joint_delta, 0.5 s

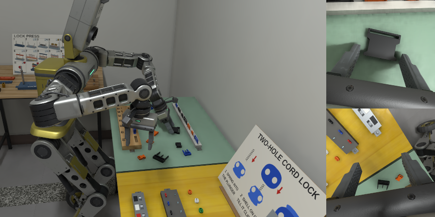R joints 139 77 -127 104 -78 99 -56, 381 -410 222, 0 -1 -100, -98 17 0, 70. L joints 84 25 -106 100 -130 68 -94, 510 62 21, 50 -2 -87, -3 -100 0, 69. Torso joints 331. Base. Camera 454 -1239 790, 0 89 -45, 100 3 7

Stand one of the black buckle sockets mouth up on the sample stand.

L496498498492496494498460 B500500500
